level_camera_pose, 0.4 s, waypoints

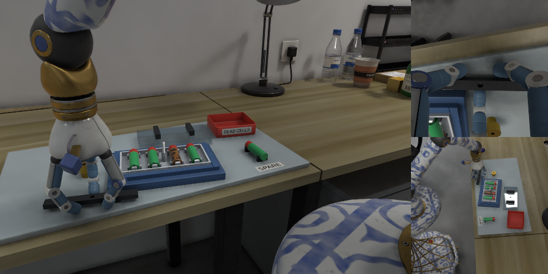R -185 296 406, 0 100 1, -96 0 28, 38, tips 0 -27 147, 24 14 146, -22 13 147. Base. Camera 326, 0 41 91, 100 -1 0
R454574351500600501404500528038t500500500i500500500m500500500 B500500500

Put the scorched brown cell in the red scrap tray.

R454568352500600501402500522036t500501500i499499500
